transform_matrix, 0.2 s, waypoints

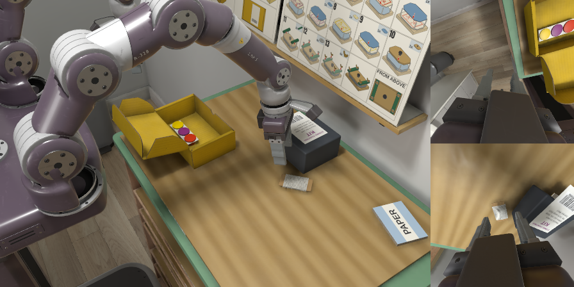R 544 -226 107, 11 -10 -99, 76 65 2, 56. L 373 251 172, 1 0 -100, -44 -90 0, 41. Base. Camera 56 -812 814, 34 66 -67, 86 -51 -6
right matrix: -0.640 0.761 0.108 0.544 0.754 0.649 -0.104 -0.226 -0.150 0.015 -0.989 0.107; gripper: 0.056
left matrix: 0.898 -0.439 0.006 0.373 -0.439 -0.898 0.002 0.251 0.005 -0.004 -1.000 0.172; gripper: 0.041
base: 0.000 0.000 0.000

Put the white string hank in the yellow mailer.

right matrix: -0.664 0.731 0.155 0.550 0.714 0.682 -0.159 -0.244 -0.222 0.005 -0.975 0.069
left matrix: 0.898 -0.439 0.005 0.373 -0.439 -0.898 0.002 0.251 0.004 -0.004 -1.000 0.172
